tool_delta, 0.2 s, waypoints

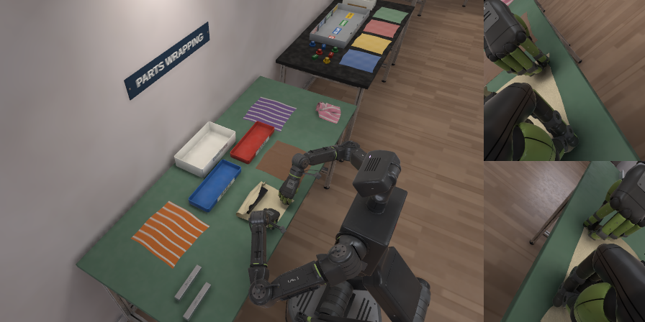R 219 1396 1028, -1 100 -1, -52 -1 -85, 0, tips 12 58 116, 19 44 121, 3 51 122, -13 50 122, -27 51 109. L 125 1395 888, 0 100 2, -53 2 -85, 0, tips 11 -51 118, 21 -43 123, 4 -58 123, -13 -47 121, -28 -49 110. Base. Camera 1407, -1 73 69, 100 1 0

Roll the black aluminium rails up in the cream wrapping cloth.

R500498505501501500500t503485509i502506505m501500503r500497500l500498500 L500502504499500500500t507484492i497514492m500505498r500500500l500500500 B500500500
